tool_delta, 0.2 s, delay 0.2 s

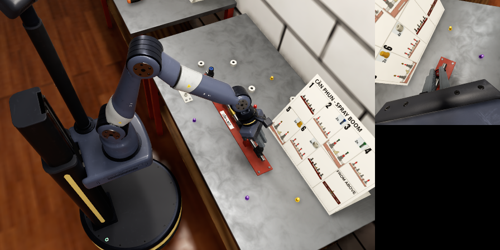R 275 1000 571, 49 84 -24, -45 0 -89, 11. Base. Camera 1130, 0 84 54, 100 0 0

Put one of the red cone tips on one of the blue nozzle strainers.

R500501500500500500514 B500500500
